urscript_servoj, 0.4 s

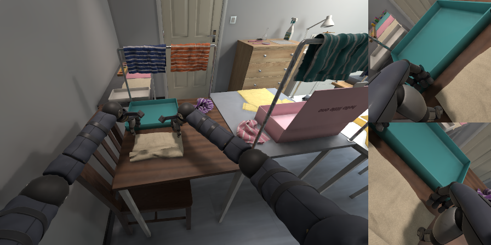R joints 59 11 -50 62 32 -68 25, 705 -61 821, -3 0 -100, 97 22 -3, 47, tips 15 17 124, 21 78 125, 4 80 125, -13 77 122, -28 79 109. L joints 59 17 -43 60 37 -66 13, 734 152 845, 1 0 -100, -97 23 -1, 46, tips 15 -15 125, 21 -76 126, 4 -76 126, -12 -77 122, -28 -79 109. Torso joints 637. Base. Head -9 40. Camera 135 -13 1359, 76 -12 -64, -16 -99 0
servoj([1.0216, 0.1840, -0.8803, 1.0874, 0.5668, -1.1816, 0.4446]) # right
rq_move(131) # right
set_thumb([0.015, 0.017, 0.124]) # right
set_index([0.021, 0.078, 0.125]) # right
set_middle([0.004, 0.080, 0.125]) # right
set_ring([-0.013, 0.077, 0.122]) # right
set_little([-0.028, 0.079, 0.109]) # right
servoj([1.0319, 0.2992, -0.7506, 1.0558, 0.6465, -1.1457, 0.2311]) # left
rq_move(132) # left
set_thumb([0.015, -0.015, 0.125]) # left
set_index([0.021, -0.076, 0.126]) # left
set_middle([0.004, -0.076, 0.126]) # left
set_ring([-0.012, -0.077, 0.122]) # left
set_little([-0.028, -0.079, 0.109]) # left
set_torso([0.637])
set_base([0.000, 0.000, 0.0000])
set_head([-0.1572, 0.6903])

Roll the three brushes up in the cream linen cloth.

servoj([1.0391, 0.1659, -0.8738, 0.9902, 0.5893, -1.1271, 0.3800]) # right
rq_move(142) # right
set_thumb([0.015, 0.019, 0.124]) # right
set_index([0.021, 0.075, 0.125]) # right
set_middle([0.004, 0.077, 0.125]) # right
set_ring([-0.013, 0.076, 0.122]) # right
set_little([-0.028, 0.078, 0.109]) # right
servoj([1.0411, 0.2488, -0.7591, 0.9312, 0.6673, -1.1056, 0.1682]) # left
rq_move(146) # left
set_thumb([0.015, -0.018, 0.125]) # left
set_index([0.021, -0.075, 0.125]) # left
set_middle([0.004, -0.076, 0.125]) # left
set_ring([-0.012, -0.076, 0.122]) # left
set_little([-0.027, -0.078, 0.109]) # left
